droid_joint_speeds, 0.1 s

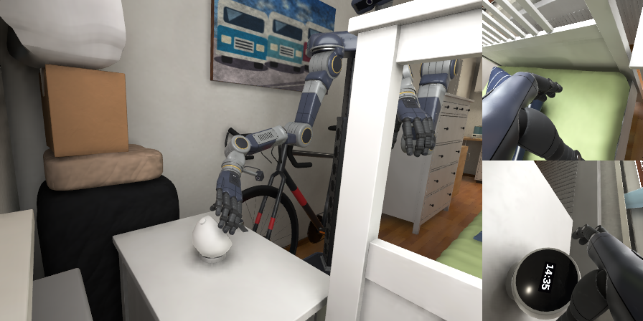R joints 46 31 -4 49 43 -45 -101, 545 -539 751, 27 -43 -86, 89 46 5, 96, tips 15 -37 106, 21 129 107, 4 130 108, -13 130 104, -31 125 83. L joints -42 27 -6 103 -24 -103 37, 425 -51 962, 0 0 -100, -100 0 0, 96, tips 15 12 123, 21 -106 124, 4 -106 125, -13 -107 122, -28 -104 102. Torso joints 617. Camera 1162 -414 1043, -98 -11 -19, -12 99 4

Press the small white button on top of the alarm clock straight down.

[-0.02, -0.06, 0.16, 0.29, -0.01, -0.15, 0.70, 0.00, 0.000, 0.000, 0.000, 0.000, 0.000, 0.000, 0.000, 0.000, 0.000, 0.000, 0.000, 0.000, 0.001, -0.001, 0.012, 0.00, 0.00, 0.00, 0.00, 0.00, 0.00, 0.00, 0.00, 0.000, 0.000, 0.000, 0.000, 0.000, 0.000, 0.000, 0.000, 0.000, 0.000, 0.000, 0.000, 0.000, 0.000, 0.000, 0.000]
